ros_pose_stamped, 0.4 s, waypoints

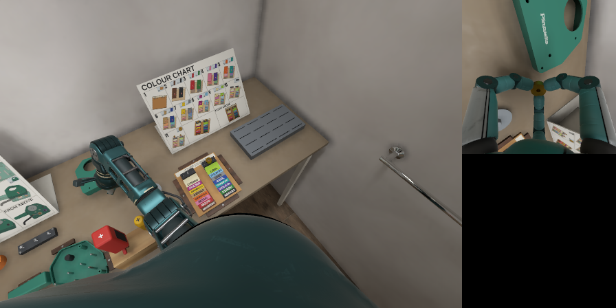R 386 477 61, 39 34 -86, 92 -8 39, 19, tips 0 -19 136, 15 9 136, -15 9 135. Base. Head 9 57. Camera 99 11 758, 53 8 -84, 15 -99 0
pose: {position: {x: 0.3862, y: 0.4774, z: 0.0613}, orientation: {x: 0.685, y: 0.678, z: 0.267, w: 0.019}}
gripper: {position: 0.0194}
thumb: {thumb_x: 0.0000, thumb_y: -0.0190, thumb_z: 0.1356}
index: {index_x: 0.0151, index_y: 0.0087, index_z: 0.1355}
middle: {middle_x: -0.0152, middle_y: 0.0088, middle_z: 0.1355}
base: {forward: 0.0000, left: 0.0000, turn_left: 0.000}
head: {pan: 0.155, tilt: 1.001}

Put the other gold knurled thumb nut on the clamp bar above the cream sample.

pose: {position: {x: 0.4214, y: 0.4326, z: 0.0638}, orientation: {x: 0.363, y: 0.854, z: 0.372, w: 0.036}}
gripper: {position: 0.0048}
thumb: {thumb_x: 0.0000, thumb_y: -0.0160, thumb_z: 0.1336}
index: {index_x: 0.0106, index_y: 0.0063, index_z: 0.1326}
middle: {middle_x: -0.0107, middle_y: 0.0063, middle_z: 0.1326}
head: {pan: 0.152, tilt: 1.000}
